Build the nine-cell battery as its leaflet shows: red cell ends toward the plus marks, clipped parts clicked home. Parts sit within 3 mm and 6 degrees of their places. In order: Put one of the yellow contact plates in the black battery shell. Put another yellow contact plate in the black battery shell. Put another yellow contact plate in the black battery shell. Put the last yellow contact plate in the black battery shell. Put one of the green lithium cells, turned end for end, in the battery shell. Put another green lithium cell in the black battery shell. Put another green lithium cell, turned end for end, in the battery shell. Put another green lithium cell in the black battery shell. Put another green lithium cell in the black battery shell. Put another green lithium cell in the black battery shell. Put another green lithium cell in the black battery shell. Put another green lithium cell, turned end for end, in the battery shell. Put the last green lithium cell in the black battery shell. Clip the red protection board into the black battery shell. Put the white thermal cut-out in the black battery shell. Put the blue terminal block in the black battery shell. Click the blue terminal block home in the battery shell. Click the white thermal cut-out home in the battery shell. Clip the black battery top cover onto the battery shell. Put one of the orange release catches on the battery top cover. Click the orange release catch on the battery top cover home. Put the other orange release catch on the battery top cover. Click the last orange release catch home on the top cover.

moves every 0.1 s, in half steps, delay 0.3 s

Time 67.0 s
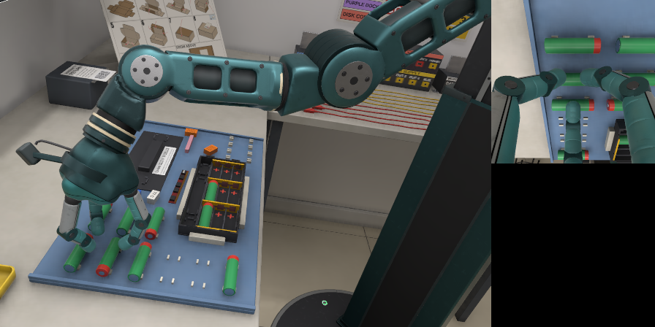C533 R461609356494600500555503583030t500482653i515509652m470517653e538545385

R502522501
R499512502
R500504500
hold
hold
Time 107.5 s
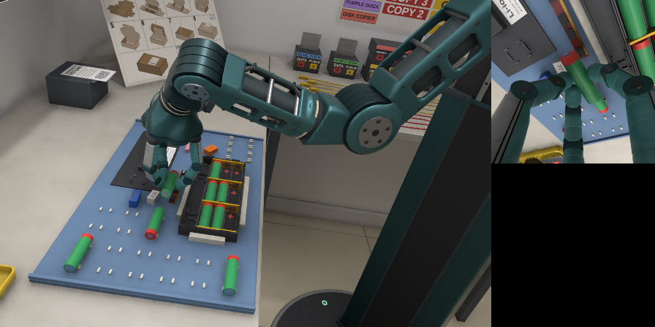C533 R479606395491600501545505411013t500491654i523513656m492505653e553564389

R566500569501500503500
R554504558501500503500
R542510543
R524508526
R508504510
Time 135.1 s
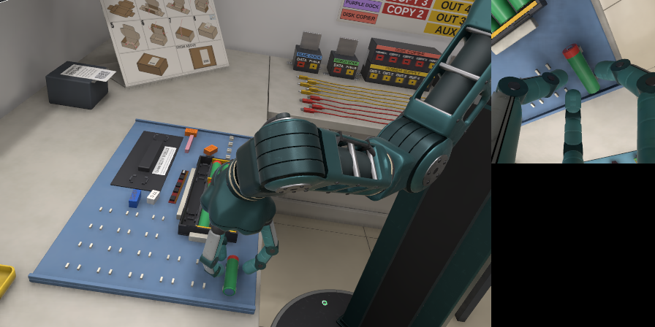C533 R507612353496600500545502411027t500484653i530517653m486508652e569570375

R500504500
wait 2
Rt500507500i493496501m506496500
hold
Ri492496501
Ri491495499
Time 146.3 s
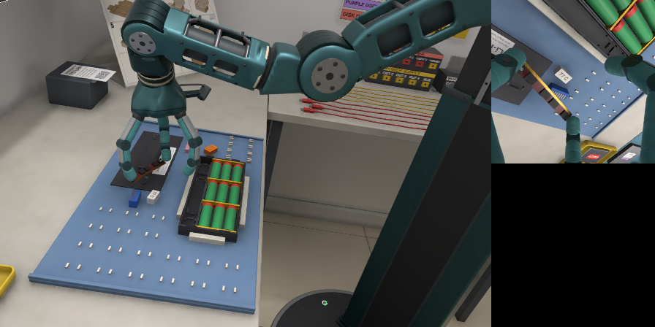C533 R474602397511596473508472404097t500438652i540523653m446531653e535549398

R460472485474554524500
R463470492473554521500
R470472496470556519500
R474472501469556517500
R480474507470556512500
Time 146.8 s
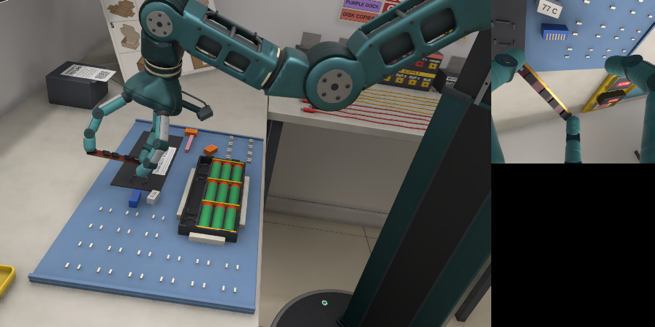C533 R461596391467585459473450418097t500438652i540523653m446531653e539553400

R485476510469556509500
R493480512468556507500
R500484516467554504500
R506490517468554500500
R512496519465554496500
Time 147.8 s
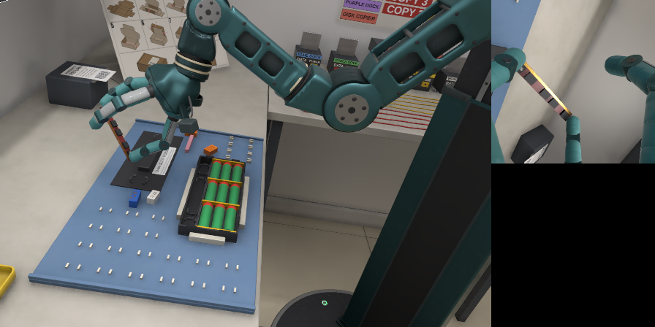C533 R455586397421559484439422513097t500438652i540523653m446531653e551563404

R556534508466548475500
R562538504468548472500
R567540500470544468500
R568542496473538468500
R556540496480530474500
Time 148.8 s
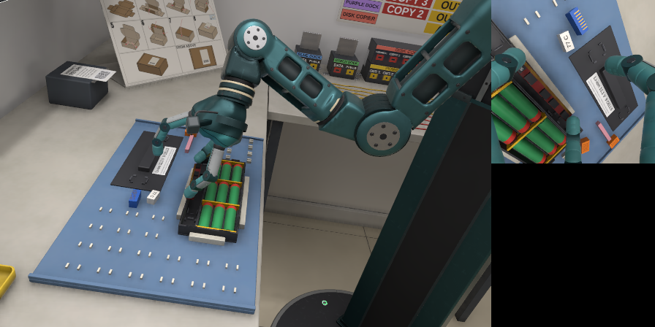C533 R484603400449586504462473588097t500438652i540523653m446531653e567573404

R501506503500502504500
R501512503499502506500
R501512503500502504500
R500512500
R500516500
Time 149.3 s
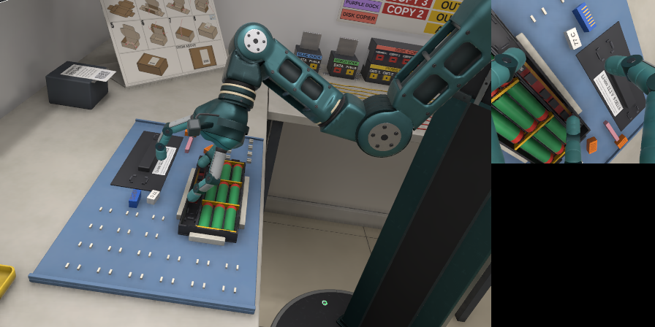C533 R485605400450586503462475589097t500438652i540523653m446531653e569573405

R500518500
R500516500
R500510500
R500506500
hold
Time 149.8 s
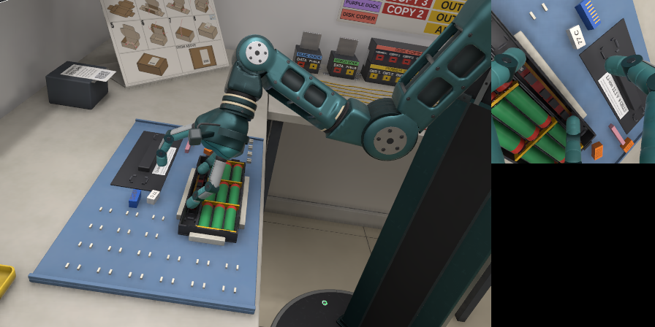C533 R485609401448585503464475590097t500438652i540523653m446531653e571574404

hold
hold
R500504500
R500510500
R500514500
R500518500
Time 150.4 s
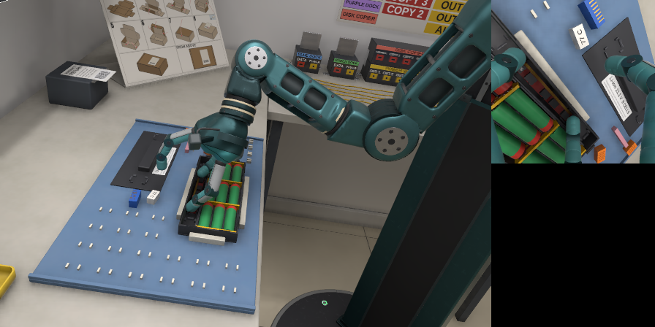C533 R485611401448585503464475590097t500438652i540523653m446531653e571574404

R501522498
R501522498
R498522499
hold
hold
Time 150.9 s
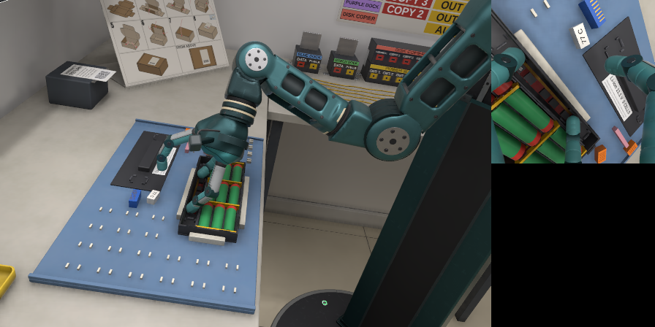C533 R485611401448585504464474590097t500437652i540523653m447531652e571574404

R500512500t500510501i501501501m512493501
R500504500t500505500i508505500m506497501
R500502500t500498500i515509500m498501501
Rt500496500i516509499m496503500
Rt500495500i512507499m495503500
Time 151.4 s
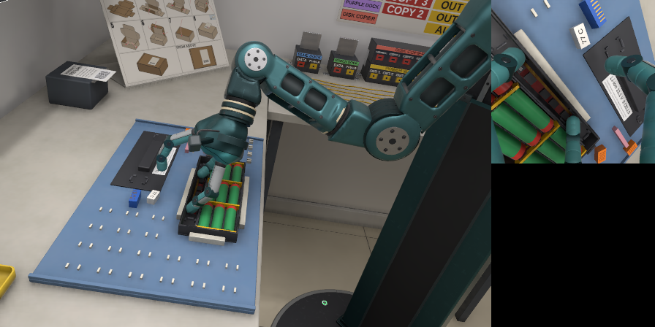C533 R485611401448586504464474589097t500437652i540523653m447531652e571574404

Rt500495500m494503500
Rt500495500m493504500
Rt500494499
Rm492505499
R500502500t500494499m491505499
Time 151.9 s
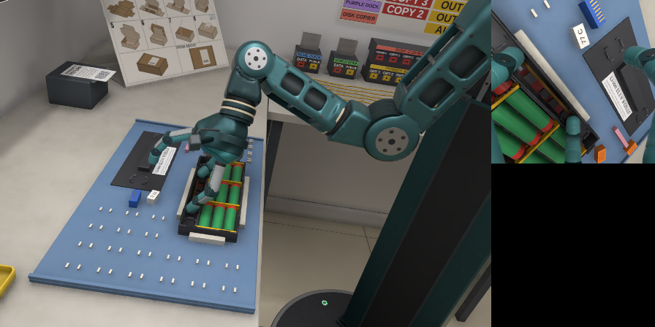C533 R485611401448585504464474590111t500436653i556533653m446531653e571574404

R500492500t500493499m490506498
R500480500t500496500
R500468500t500502501m495503499
R500466500m503498500
R500480500t500503500m505497501
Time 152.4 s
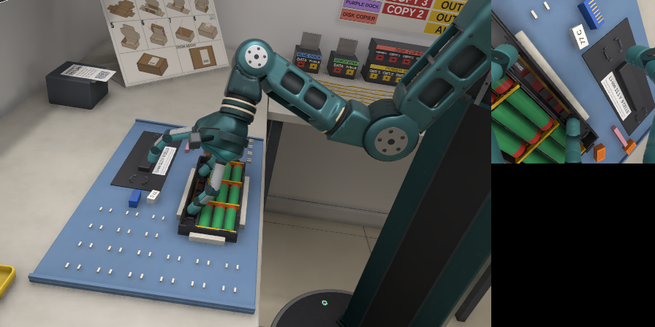C533 R485610401448586503464475590121t500430652i558533652m440535652e571574404

R500494500
Rt500501500
hold
R500500500t500507501i493496501m506496501
Rt500511501m507496501
Rt500511501i493496501m507496501
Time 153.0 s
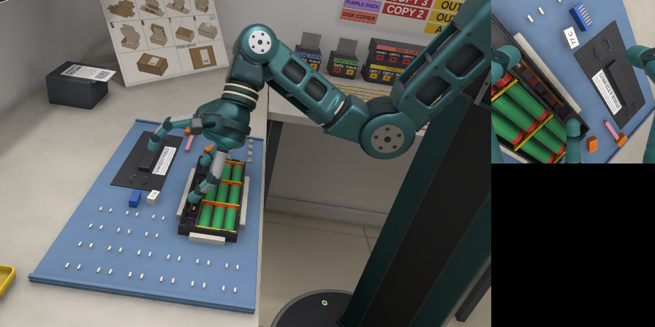C533 R485604401448585503464475590118t500433652i558533652m442534652e570574405

Rt500511501i495497500m507496501
Rt500511500m507496500
Rt500511500m507496500
Rt500510500m507496500
Rt500509500m507496500
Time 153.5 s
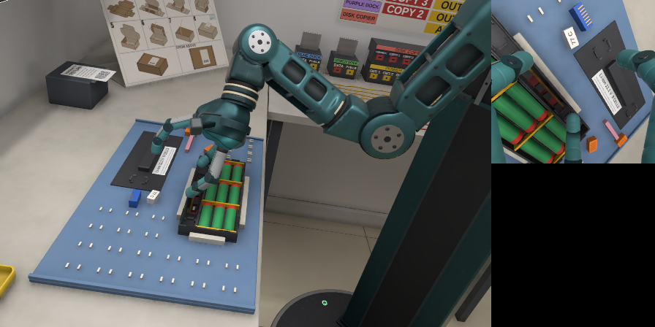C533 R485604401448585503464475590096t500447654i550529653m450529654e569574405

Rt500509499m507496499
Rt500509499m507496499
Rt500509500m506497500
Rt500507499m505497500
Rt500506499m505497500
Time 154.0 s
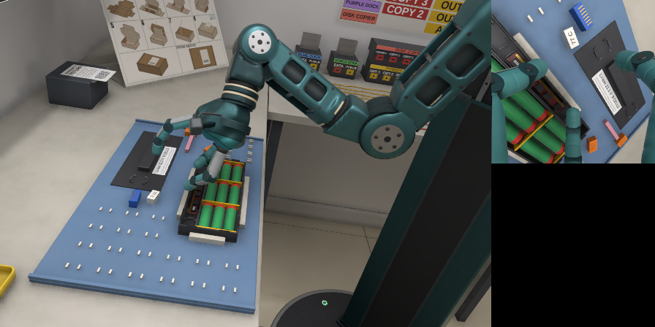C533 R485604401448585503464475590077t500462653i549528653m460523653e569574405

R498500499
R490502497499502495500m504498500
R482502494496504486500t500501500m504498500
R473502491498508480500m504498500
R466504487497510477500m504498500
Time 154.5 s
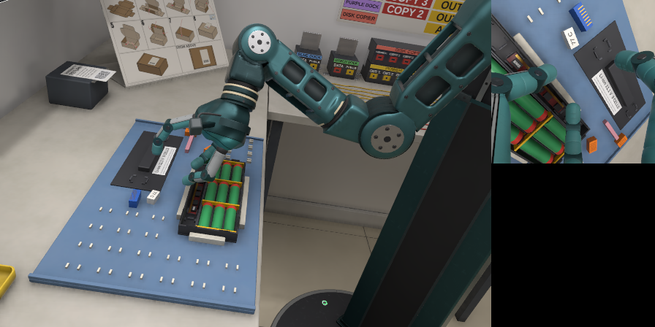C533 R485604401448585503464475590065t500472652i549528653m467519653e569574405

R462506487496512475500m504498500
R460506485496512472500m504498499
R462506487497510473500m504498499
R466506487498510476500
R474506489498510480500m502499500
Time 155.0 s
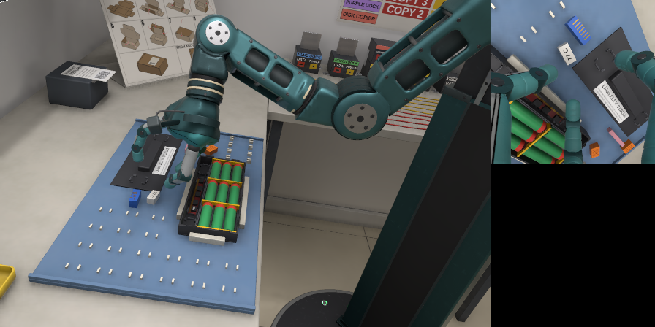C533 R478606398465594504467484593061t500473652i549528653m472516653e555566405

R481504493499506486500
hold
R498498499
hold
R500500500
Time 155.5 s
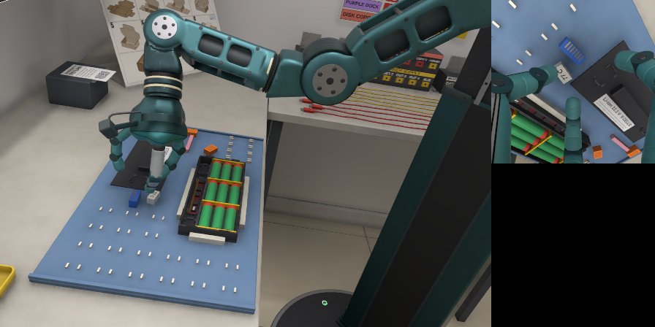C533 R469608395487599504473493596058t500473652i549528653m476514652e539552405

hold
R500502500
R500510500
R500518500
R500526500
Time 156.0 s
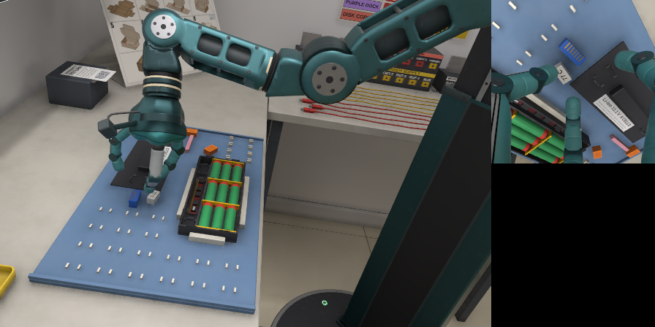C533 R470608395487599504473493596058t500473652i549528653m476514652e538552405

R501532498
R499530497
R498522499
R500510500
hold
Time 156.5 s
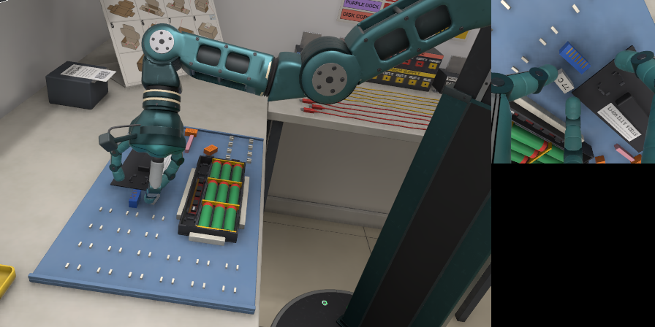C533 R470614395487599504473493596058t500473652i549528653m476514652e538552404

R500502500
hold
Rt500503501
Rm503499501
Rt500504501
Rt500505500
Rt500505499m503499500
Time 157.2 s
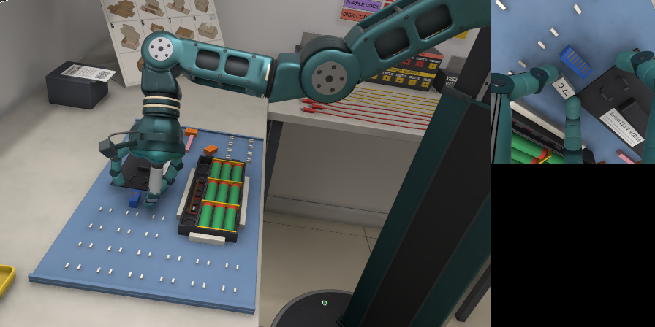C533 R470616395487599504473493596056t500474653i549528653m477513652e538552404

Rt500505499m503499501
Rt500507498
Rt500508498
Rt500508497m503498500
Rt500508497
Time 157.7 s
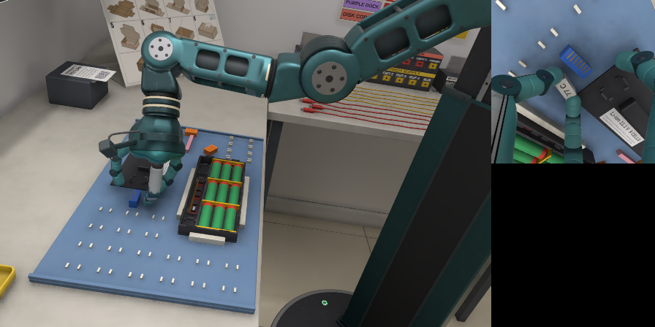C533 R470616395487599504473493596051t500479653i549528653m479512653e538552404

R500506500498500499500
Rt500506497
Rt500504497m503498499
R502502501t500503497
R502482501t500502498
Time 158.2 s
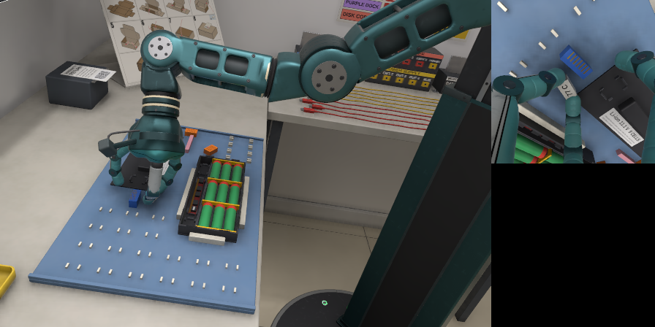C533 R469615395487599503473493596050t500481653i549528653m478513654e538551404

R497460501501496503500t500501500
R483456497502482515500m504498499
R472468493505466526500t500502500
R471480490508454530500t500503500
R474488489513446529500t500504500
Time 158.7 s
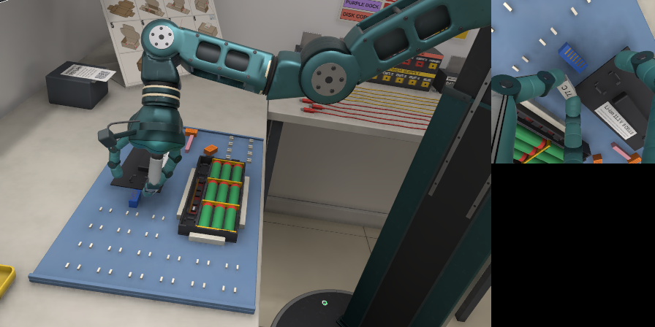C533 R468610395484599503470492595051t500480652i549528653m478513654e538552404

R478492487519444527500
R482494487522444525500
R487494487524444521500
R489494487527444518500
R492496486530444516500
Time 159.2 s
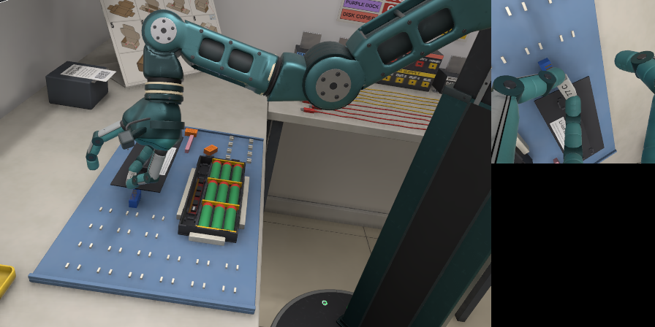C533 R461606392458591501435469570051t500481653i549528653m478513655e539553402

R495498485531444514500
R499500486532444512500
R504498486534444509500
R509498485535444504500
R513498487536446503500
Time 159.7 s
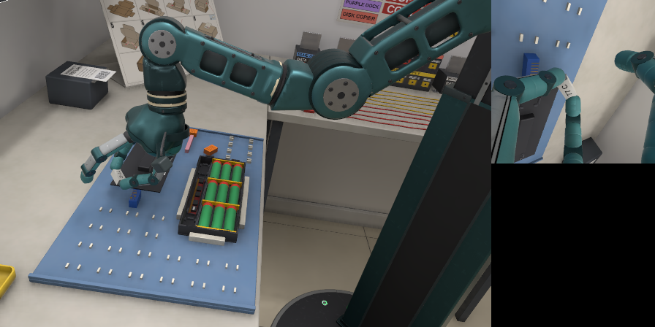C533 R458604389445584498418447523051t500481653i549528653m478513655e540554397

R516500489535446500500
R520500486534444497500
R522500487534444494500
R525502489533444492500
R529502490530444488500
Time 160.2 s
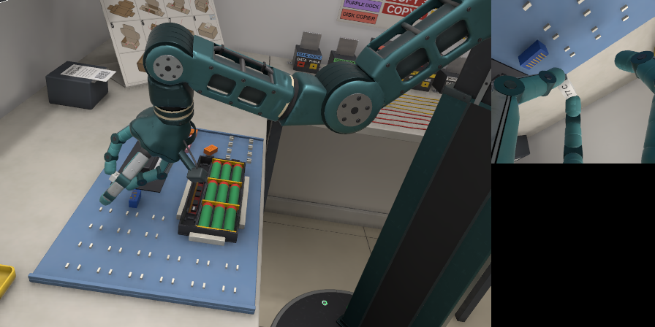C533 R461604385445583495427449456051t500481653i549528653m478513655e544557391

R532500489530444485500
R536502491528444484500
R537504492526444480500
R539502493523444477500
R541504494520442475500
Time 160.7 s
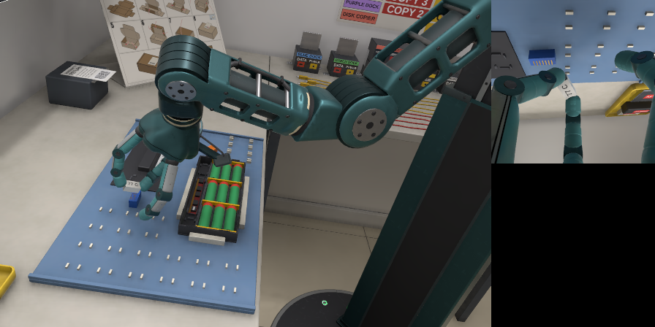C533 R469604382458590493459475412051t500481653i549528653m478513655e548560386

R545506494516442472500
R547506495515444471500
R548506498511448469500
R547508500509450466500
R541508501505460468500
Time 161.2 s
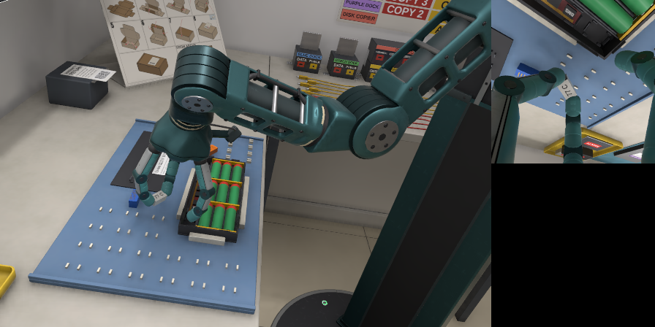C533 R481606380484599495509496400051t500481653i549528653m478513655e553563384

R532508500502472473500
R518504501500486484500
R506500501
hold
R500500500500500500500
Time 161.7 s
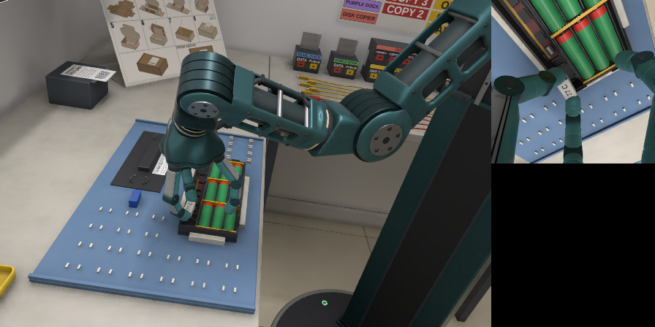C533 R493608380513599499543493410051t500481653i549528653m478513655e554564384

hold
R498502499498496499500
R498504499496492500500
R497504501491488499500
R497506501491488499500
R499510502494492499500
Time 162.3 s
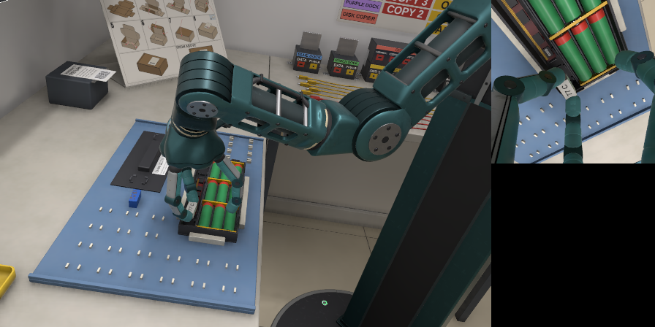C533 R493608380514599498546492411051t500481653i549528653m478513655e554564384

R502512501
R500508500
hold
Rt500499499
hold
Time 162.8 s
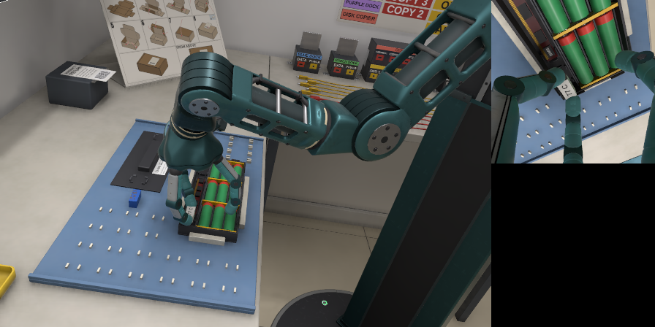C533 R493610380515599494552487415051t500481653i549528653m478513655e555565386

Rt500497499m497501500
Rt500497499
Rt500497499
Rt500496500m497501500
Rt500494501
